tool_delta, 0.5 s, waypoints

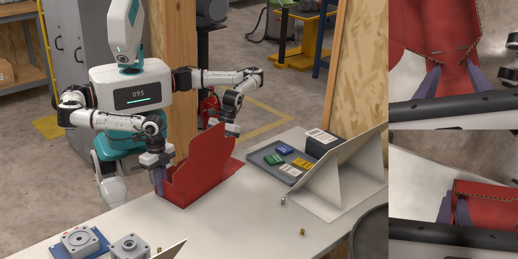R -129 964 1284, 8 99 -8, 67 0 75, 9. L 64 960 1456, -26 90 -36, -74 6 67, 60. Base. Camera 1812, -1 49 87, 100 2 0

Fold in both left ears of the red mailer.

R504499518500501499497 L524493513510485503490 B500500500
